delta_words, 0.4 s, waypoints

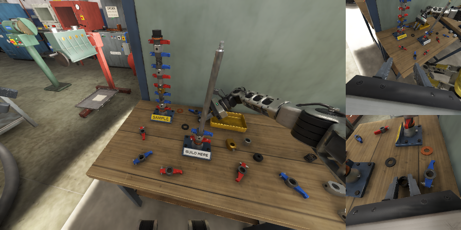R 149 420 450, -76 64 -3, -5 -1 100, 25. L -372 144 213, 63 64 44, 57 0 -82, 56. Base. Head 0 42. Camera 447, 0 66 75, 100 0 0

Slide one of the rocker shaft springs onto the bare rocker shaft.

R up 25 close 25 L right 1 tipaway 0 B500500500 E500499
